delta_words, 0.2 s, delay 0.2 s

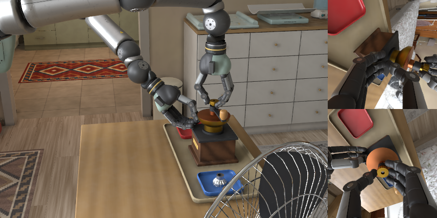R 145 472 1230, 0 100 0, 95 0 -30, 23, tips 0 -20 144, 23 15 145, 0 21 146, -23 15 145. L 85 560 1270, 72 61 -33, 55 -79 -26, 0, tips 0 16 144, 23 -2 146, 0 1 142, -23 -1 145. Base. Camera 663, 0 38 93, 100 1 0

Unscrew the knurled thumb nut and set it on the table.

R right 3 ccw 19 close 15t500511496i500498499m500489497r500498499 L right 1 down 9 near 1 tipaway 0 open 6t500498499i500499501m500489504r500498501 B500500500
